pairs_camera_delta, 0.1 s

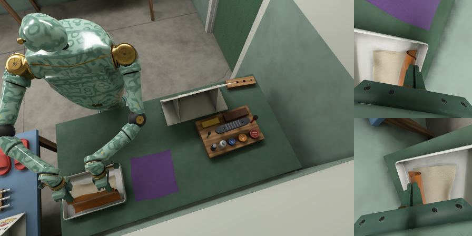R -556 425 1033, 14 80 59, -24 -55 80, 2. L -359 376 1049, 15 80 58, 23 55 -81, 2. Base. Camera 2000, 0 -39 -92

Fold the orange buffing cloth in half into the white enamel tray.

R: position x=-4 y=-7 z=+16 rotation rx=+0.0 ry=+0.0 rz=+0.1 grip=-1 | L: position x=-4 y=-8 z=+17 grip=-1 | base forward=+0 left=+0 turn_left=+0.0
